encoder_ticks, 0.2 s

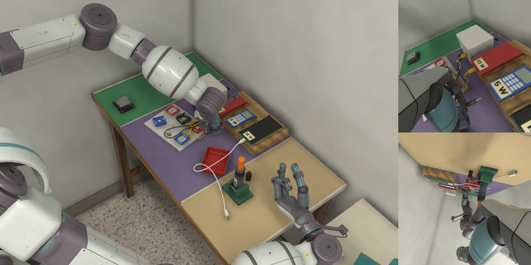R joints 41 30 -1 56 -53 96 -69, 748 -358 253, 32 64 69, -17 76 -63, 12, tips 21 35 153, 23 81 155, 9 55 93. L joints 94 15 -114 74 -109 79 -20, 768 36 49, 17 -26 -95, -2 -97 26, 0, tips 24 -50 134, 28 -68 136, 9 -54 87. Torso joints 551. Base. Camera 87 -815 1234, 40 55 -74, 82 -58 1
2510,2393,2032,2684,1443,3145,1267,12,21,35,153,23,81,155,9,55,93,3112,2223,751,2896,812,2950,1820,0,24,-50,134,28,-68,136,9,-54,87,551,0,0,2048

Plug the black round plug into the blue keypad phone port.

2510,2393,2032,2683,1443,3146,1266,12,21,35,153,23,82,155,9,55,92,3098,2209,753,2856,811,2936,1801,0,24,-55,131,28,-63,134,9,-54,86,551,0,0,2048
